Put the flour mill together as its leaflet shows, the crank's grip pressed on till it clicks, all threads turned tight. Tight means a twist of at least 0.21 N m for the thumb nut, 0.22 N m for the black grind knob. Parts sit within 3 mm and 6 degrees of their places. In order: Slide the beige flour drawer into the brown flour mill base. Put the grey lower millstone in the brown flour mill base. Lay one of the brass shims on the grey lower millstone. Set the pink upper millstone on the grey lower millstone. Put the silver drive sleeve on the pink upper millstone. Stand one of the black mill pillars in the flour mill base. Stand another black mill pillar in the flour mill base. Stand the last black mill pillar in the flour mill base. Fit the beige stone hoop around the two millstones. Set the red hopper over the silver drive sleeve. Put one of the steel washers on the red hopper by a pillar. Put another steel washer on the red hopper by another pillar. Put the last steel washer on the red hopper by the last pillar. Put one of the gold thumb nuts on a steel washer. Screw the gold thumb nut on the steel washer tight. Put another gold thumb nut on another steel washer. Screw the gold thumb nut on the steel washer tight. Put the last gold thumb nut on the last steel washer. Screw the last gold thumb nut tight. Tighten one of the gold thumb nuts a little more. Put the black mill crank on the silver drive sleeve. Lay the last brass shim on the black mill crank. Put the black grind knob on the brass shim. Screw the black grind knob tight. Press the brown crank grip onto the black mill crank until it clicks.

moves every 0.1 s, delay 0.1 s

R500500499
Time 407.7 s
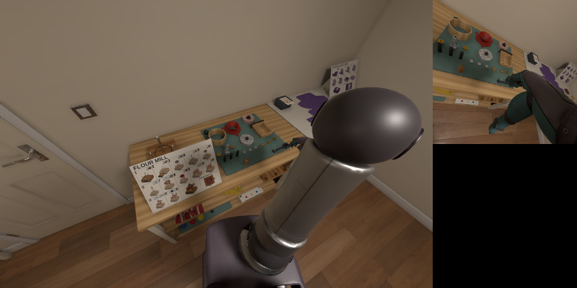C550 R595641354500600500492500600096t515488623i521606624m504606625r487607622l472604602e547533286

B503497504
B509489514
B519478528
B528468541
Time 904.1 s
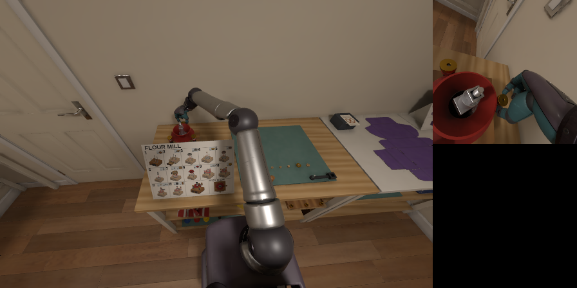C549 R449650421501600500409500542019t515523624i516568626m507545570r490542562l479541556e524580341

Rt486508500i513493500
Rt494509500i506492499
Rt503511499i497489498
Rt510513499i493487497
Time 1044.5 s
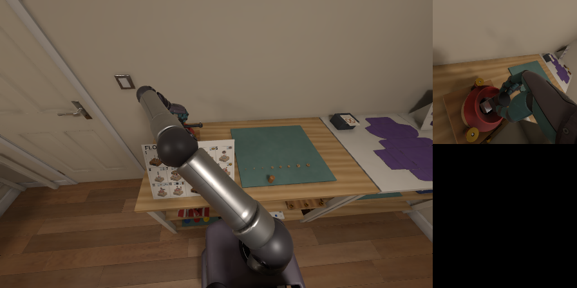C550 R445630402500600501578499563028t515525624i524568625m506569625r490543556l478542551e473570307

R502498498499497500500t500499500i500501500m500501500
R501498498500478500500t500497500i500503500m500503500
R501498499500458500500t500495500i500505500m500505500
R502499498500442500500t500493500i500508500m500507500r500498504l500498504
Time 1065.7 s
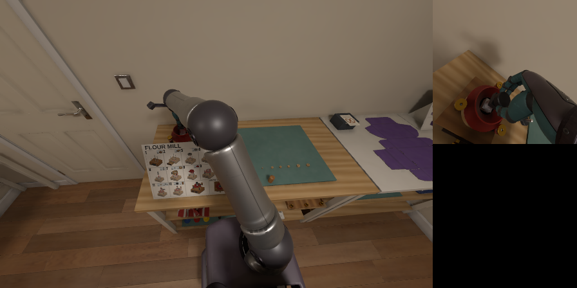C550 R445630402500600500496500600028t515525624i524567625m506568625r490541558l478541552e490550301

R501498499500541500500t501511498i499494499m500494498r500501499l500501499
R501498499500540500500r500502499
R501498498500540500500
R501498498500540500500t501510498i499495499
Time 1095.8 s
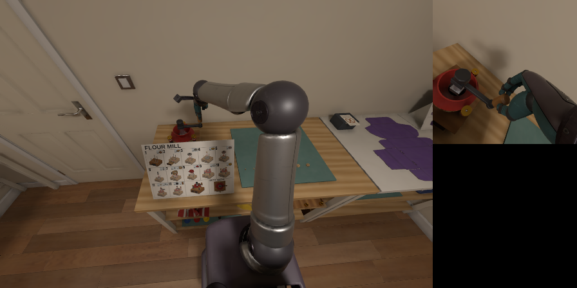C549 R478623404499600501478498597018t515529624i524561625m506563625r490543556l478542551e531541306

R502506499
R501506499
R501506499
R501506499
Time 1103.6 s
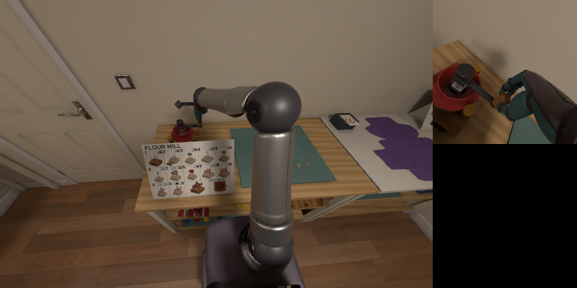C549 R477630404499600502478498597018t516530624i523562626m503563625r490543556l478542551e529542308

Rt500490500i500511500m501511500r500500503l500499501
Rm503509500r500498506l500498505
Rt499495500i501505499m503504500r501496506l500499504
Rm503500500r500498505l501499506
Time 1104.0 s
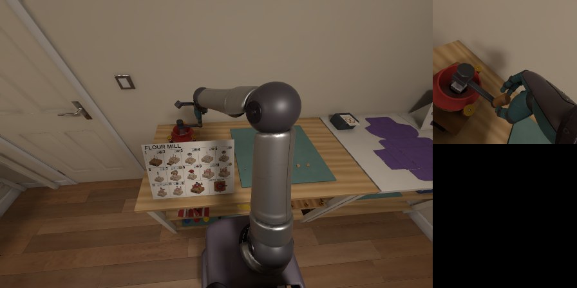C549 R477630404499600501477498597036t516521624i523572626m503573625r490543558l478540552e529542308

Ri501499500r500501503
R501496499t500501500r500501503l501499504
R503486499r500500502l500500502
R506473499t500492500i500508500m500508500
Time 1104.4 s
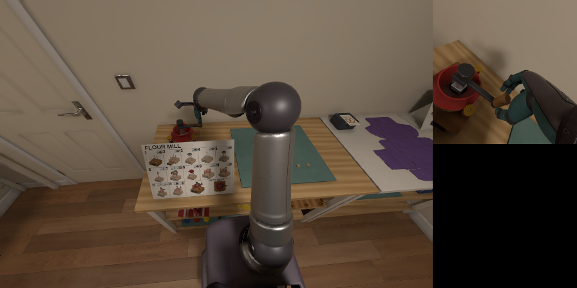C549 R477630404499600501477498597038t515520624i524573625m506573625r490541564l479539558e529542308

R516460500t500484500i500517500m500516500r500499501l500500501
R526452500
R534449501m500509500
R536451502
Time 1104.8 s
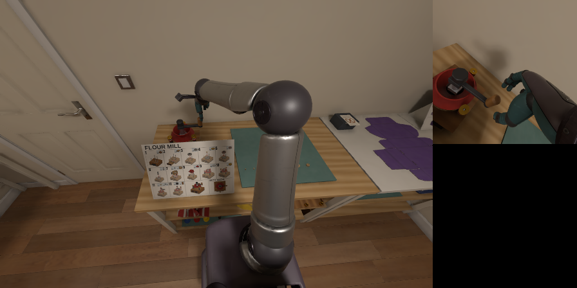C549 R481619405499600502478498597064t515508624i524587626m506586625r490540566l478539560e533540304

R532460501
R524470501
R515483500
hold
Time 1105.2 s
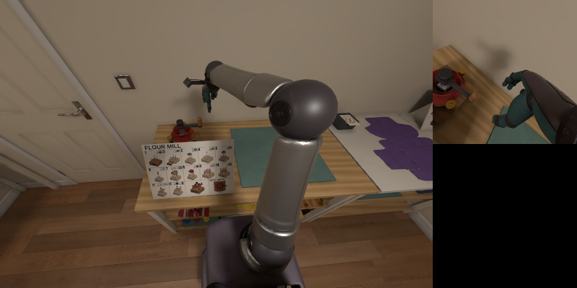C549 R491606405499600502478498597070t515504624i524589625m506589625r490540566l478539560e538537299

hold
hold
hold
hold
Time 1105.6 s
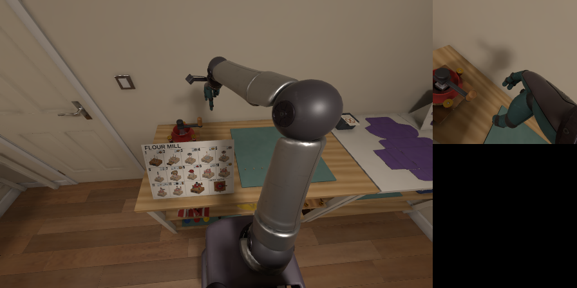C549 R493604406499600501477498597070t515504624i524589625m506589625r490540566l478539560e539537299

hold
hold
hold
hold
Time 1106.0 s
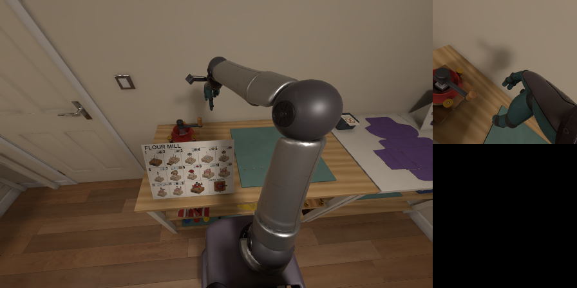C549 R493604406499600501477498597070t515504624i524589625m506589625r490540566l478539560e539537299

hold
hold
hold
hold
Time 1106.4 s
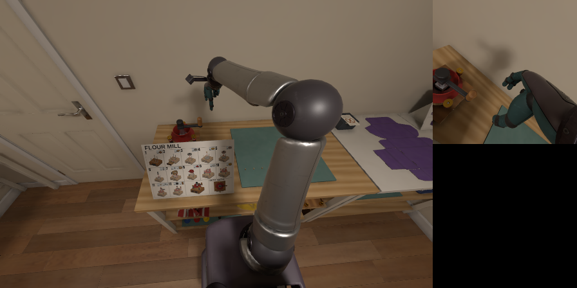C549 R493604406499600501477498597070t515504624i524589625m506589625r490540566l478539560e539537299

done
